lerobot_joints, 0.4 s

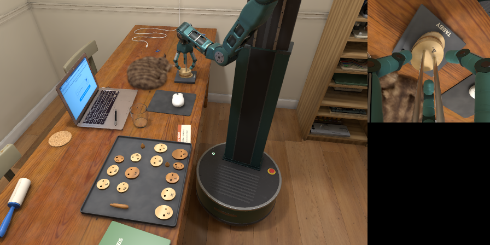R joints 112 22 83 -27 -75 -136, -146 -419 89, 0 0 -100, 91 41 -1, 59, tips 0 -38 153, 32 19 152, -33 19 152. Torso joints 707. Base. Camera 1057 119 827, -68 -31 -67, -40 91 -2
{"j1.pos": 112.4, "j2.pos": 21.7, "j3.pos": 82.9, "j4.pos": -27.5, "j5.pos": -74.8, "j6.pos": -136.2, "grip.pos": 40, "thumb_x.pos": 0.0, "thumb_y.pos": -37.9, "thumb_z.pos": 152.7, "index_x.pos": 32.4, "index_y.pos": 18.7, "index_z.pos": 152.2, "middle_x.pos": -32.5, "middle_y.pos": 18.8, "middle_z.pos": 152.4, "t1.pos": 706.8, "forward.pos": 0.0, "left.pos": 0.0, "turn_left.pos": 0.0}

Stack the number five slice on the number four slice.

{"j1.pos": 112.5, "j2.pos": 23.4, "j3.pos": 90.6, "j4.pos": -26.6, "j5.pos": -83.1, "j6.pos": -140.7, "grip.pos": 40, "thumb_x.pos": 0.0, "thumb_y.pos": -37.8, "thumb_z.pos": 153.0, "index_x.pos": 32.5, "index_y.pos": 18.6, "index_z.pos": 152.3, "middle_x.pos": -32.9, "middle_y.pos": 19.1, "middle_z.pos": 152.5, "t1.pos": 706.9, "forward.pos": 0.0, "left.pos": 0.0, "turn_left.pos": 0.0}
